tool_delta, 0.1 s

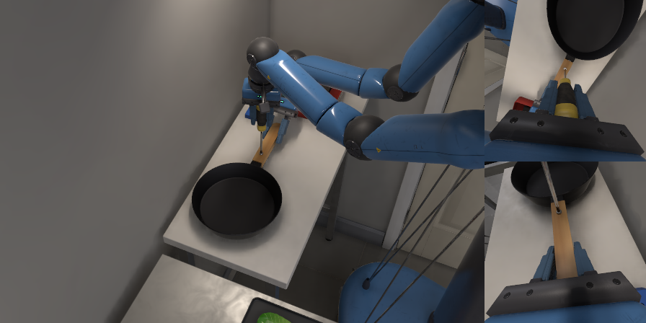R 64 1243 1133, -30 70 -65, -91 0 42, 34. L 30 1089 1058, 0 100 2, -99 -1 15, 30. Camera 1279, -1 77 64, 100 2 0

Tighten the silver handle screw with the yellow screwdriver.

R500501500500500499488 L500501506500501515490
